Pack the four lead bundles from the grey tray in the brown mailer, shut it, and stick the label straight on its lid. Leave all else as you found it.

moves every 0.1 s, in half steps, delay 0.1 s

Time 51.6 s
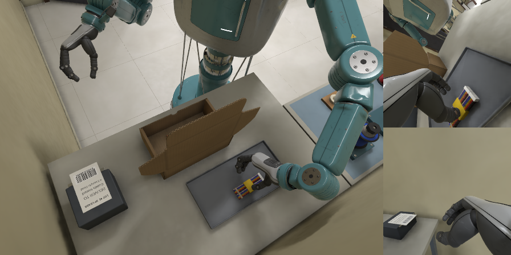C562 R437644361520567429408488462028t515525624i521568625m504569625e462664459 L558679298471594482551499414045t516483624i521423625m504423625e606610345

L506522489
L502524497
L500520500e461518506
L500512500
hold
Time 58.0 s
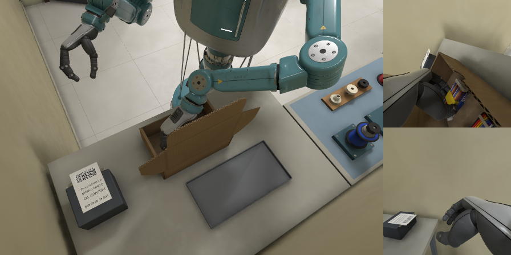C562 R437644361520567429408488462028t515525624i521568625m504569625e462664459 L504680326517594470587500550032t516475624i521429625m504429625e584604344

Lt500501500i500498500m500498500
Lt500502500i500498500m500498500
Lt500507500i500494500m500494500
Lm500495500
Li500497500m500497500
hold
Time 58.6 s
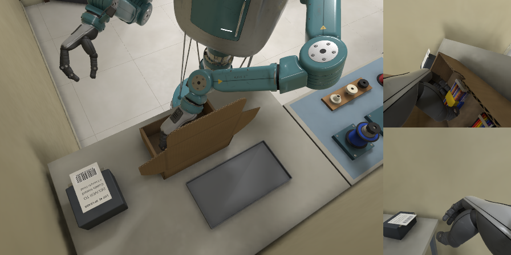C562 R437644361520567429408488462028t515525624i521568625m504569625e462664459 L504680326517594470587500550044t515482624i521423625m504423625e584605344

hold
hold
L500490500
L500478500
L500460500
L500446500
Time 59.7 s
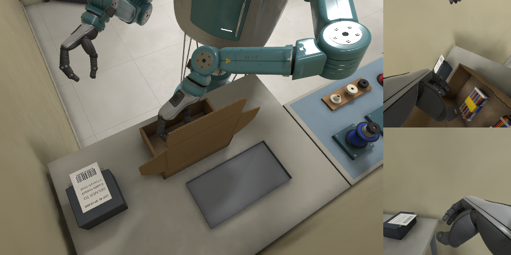C562 R437644361520567429408488462028t515525624i521568625m504569625e462663459 L502658328512595472586504551039t515480624i521426625m504426625e587593343

L485424524507488530500t500497500i500505500m500505500e526486499
L494444518507488528500t500497500e526496499
L499468512505488524500t500495499i500504499m500502499e523504499
L501488506504492515500t500499500i500501500m500501500
L500496500t500497500i500503500m500502500
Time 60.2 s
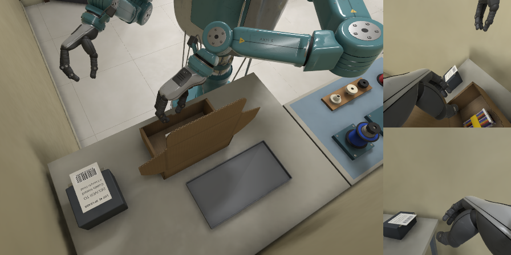C562 R437644361520567429408488462028t515525624i521568625m504569625e462663459 L499644333491597478577521560028t516475624i521432625m504431625e593591343

Lt500490498i499507499m500504499
Lt500499500i500501500m500501500
Lt499502500i500498500m500499500
Li500495501
hold
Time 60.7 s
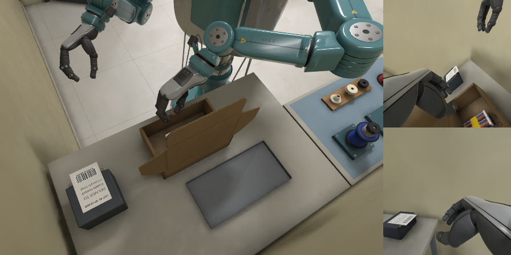C562 R437644361520567429408488462028t515525624i521568625m504569625e462663459 L499644333490597478577522561024t515472624i521434625m504433625e594591343

L499500502
hold
hold
hold
B499499502
B498493510
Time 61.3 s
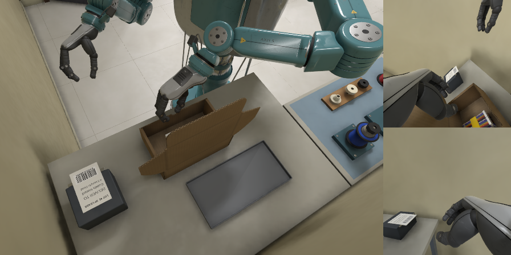C562 R437644361520567429408488462028t515525624i521568625m504569625e462663459 L499644333490597478577522561027t515474624i521432626m504432625e594591343

L502500501 B497484521
L499500502 B496475532
B495467542
B494459551
B493453559
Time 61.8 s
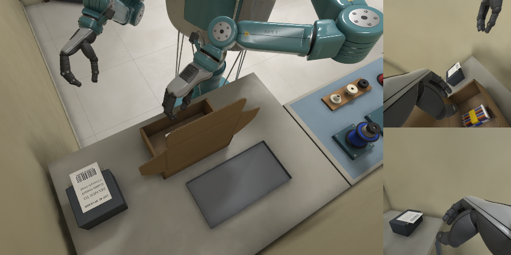C562 R439644356528567432413488452028t515525624i521568625m504569625e455663457 L504644335493597477569522569027t515474624i521432626m504432625e597591353

B493448566
B493444572
B492441576
B492440578
B492439579
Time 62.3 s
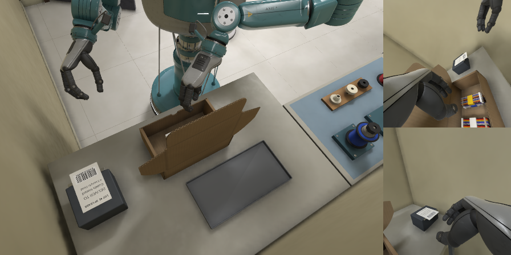C562 R445644347545567441429488431028t515525624i521568625m504569625e435663449 L514644344499597476549522585027t515474624i521432626m504432625e599592384

B493439578
B493441575
B493445571
B493449566
B494454559
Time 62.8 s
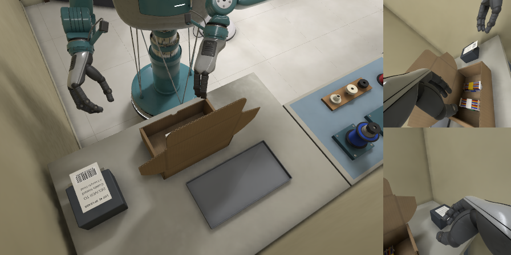C562 R455644338560567456451488414028t515525624i521568625m504569625e416663433 L521644354506597476523522595027t515474624i521432626m504432625e591592418

B494460551
B495468542
B496476532
B497484521
B498492510
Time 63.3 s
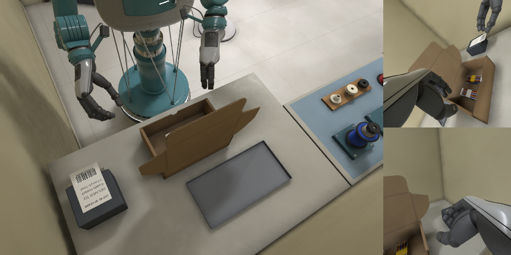C562 R462644335566567467466488407028t515525624i521568625m504569625e407663420 L524644361510597478507522597027t515474624i521432626m504432625e582592437

hold
hold
hold
hold
hold
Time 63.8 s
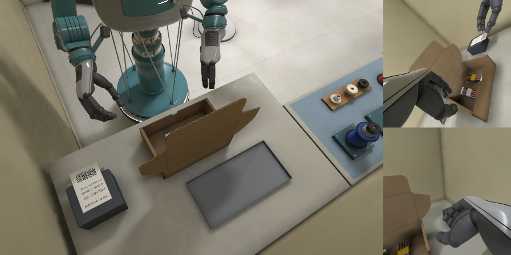C562 R462644334566567467467488407028t515525624i521568625m504569625e406663419 L525644362510597478506522597027t515474624i521432626m504432625e581591439

R500508500e515512506 L500508500e504546501
R501524498e536532512 L498524499e504612501
R501542498e549550514 L501544498e500654500
R501546498e551554512 L504546498e490658500
R500536500e547546510 L502536501e482642501
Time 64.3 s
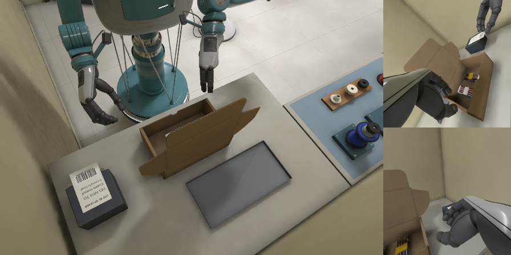C562 R462651334566567468467488406028t515525624i521568625m504569625e412669421 L524650362510597478506521598027t515474624i521432626m504432625e581610439

R499516502e544528508 L499518502e473616503
Re531510505 Le475572504
L500500500
hold
R500502500
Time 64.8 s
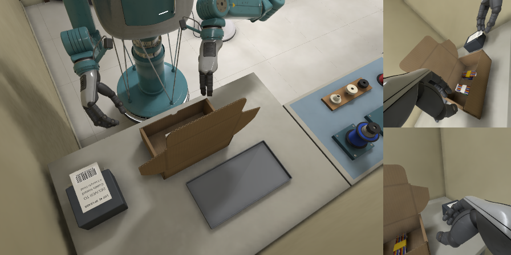C562 R462654334566567467467488407028t515525624i521568625m504569625e421676423 L524653362510597478506522597027t515474624i521432626m504432625e576635439

hold
R502502497498500499500t500502500i500498500m500498500 L502500501499498502500t500499501i500502500m500502501
R507510483489498494500t500503500i500499500m500499500e480504507 L504498501493492510500t501496500i500504499m500501500
R513520465480496493500t501511498i500494499m500497500e460506508 L510498500485486517500t500499500i500502500m500501500
R516526455476494489500t500501500i500499500m500500501e450502503 L516498499481482523500
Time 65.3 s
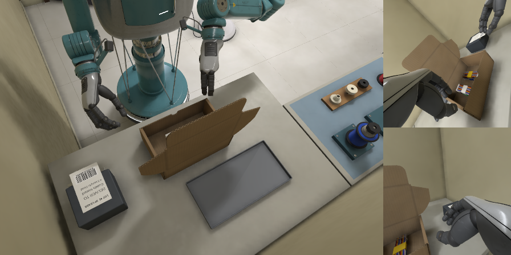C562 R463655332568564465467484407025t515527624i521567625m504567625e419676424 L525653362507597475502525597024t515472624i521434625m504433625e577635440

R517524450474492488500t501508498i500495499m500497499e462500497 L520498500479480525500t500501500
R516522445476488489500t499495501i500502501m500500501e469494485 L526494499480480527500
R516518437474486491500m500499500e468486466 L530494497480482527500
R517506430478480493500m500501501e454472441 L535492493480482527500
R513496428482476497500 L540490492481482529500
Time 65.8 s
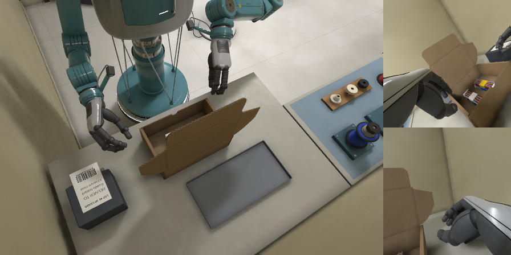C562 R468660317577550460474466409022t515529624i521566625m504566625e409675420 L531651361490590458478540589024t515473624i521434626m504433625e580642450

R508484429489474502500 L550484490482484531500
R504476434496472505500 L559482487483486533500
R502466440502470507500 L571476481488488533500
R501460444507472510500 L581472475490490534500
R505452449511474513500 L588464465493490537500
